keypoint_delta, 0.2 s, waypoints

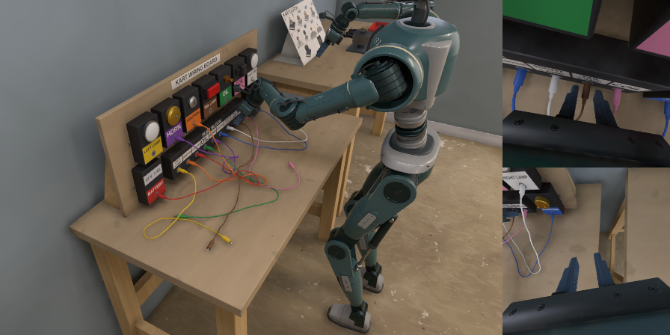R 300 602 1684, -49 86 12, 23 -1 97, 28. L -55 808 1443, -48 84 24, 48 2 88, 28. Base. Camera 882, 0 59 81, 100 1 0

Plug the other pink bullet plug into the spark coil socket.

R500500499499500502500500502 L518453485503502501503502501 B500499500
